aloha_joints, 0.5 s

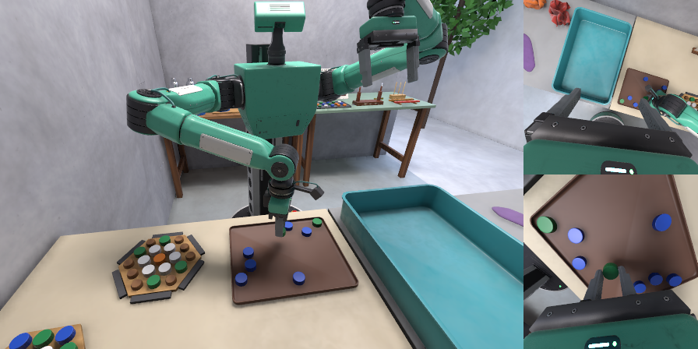R joints 97 38 -108 98 -86 75 -1, 605 -188 845, 0 0 -100, 86 -52 0, 29. L joints 117 22 -80 86 93 -102 63, 620 59 1230, 39 1 -92, -4 -100 -3, 110. Torso joints 556. Base. Camera 1081 -391 1313, -83 26 -50, 30 95 -1
[2.043, 0.376, -1.404, 1.505, 1.622, -1.776, 1.095, 1.00, 1.691, 0.666, -1.891, 1.704, -1.507, 1.311, -0.013, 0.27, 0.556, 0.000, 0.000, 0.000]

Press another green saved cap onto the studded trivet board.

[2.039, 0.378, -1.406, 1.511, 1.619, -1.773, 1.099, 1.00, 1.696, 0.916, -1.903, 1.707, -1.522, 1.334, -0.514, 0.00, 0.559, 0.000, 0.000, 0.000]
